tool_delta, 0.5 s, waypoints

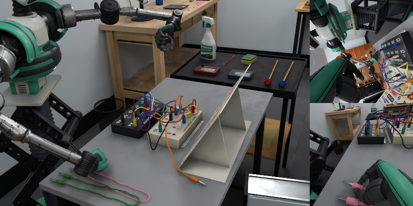R -301 737 957, -53 75 39, 59 0 81, 2, tips 16 34 124, 16 58 125, 7 45 63, -10 42 56, -22 42 51. L 25 476 1451, 24 43 -87, 96 1 27, 8, tips 15 -30 124, 15 -63 125, 6 -43 74, -10 -40 66, -22 -39 59. Base. Camera 1550, -3 46 89, 100 7 0

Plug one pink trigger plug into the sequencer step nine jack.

R497499499500512500498t500514496i502487496m500499500r500501499l500500500 L500500500500500500501t500500500i500500501m500500500r500500499l501499499 B500500500
